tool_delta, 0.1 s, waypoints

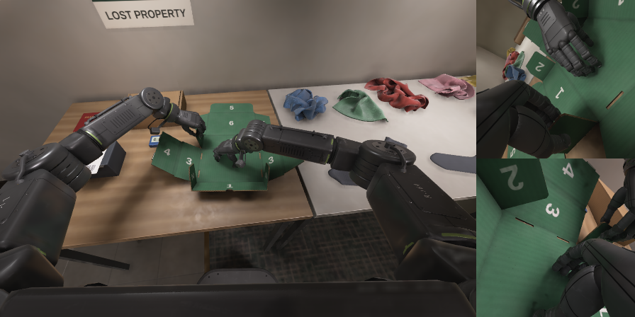R -43 539 384, 0 100 0, -89 0 46, 55, tips 12 8 104, 17 74 105, 3 77 105, -11 79 102, -23 78 91. L -156 495 486, 10 97 21, -99 10 1, 8, tips 13 -28 104, 18 -49 105, 3 -48 105, -11 -48 102, -23 -49 92. Base. Head -1 53. Camera 553, 0 80 60, 100 0 0

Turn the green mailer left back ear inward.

R499497516500500499507t500495500i501504500m500499500r500500500l500501499 L499500501500501500492t500495500i500506500m500505500r500506500l500505499 B500499500 E497500
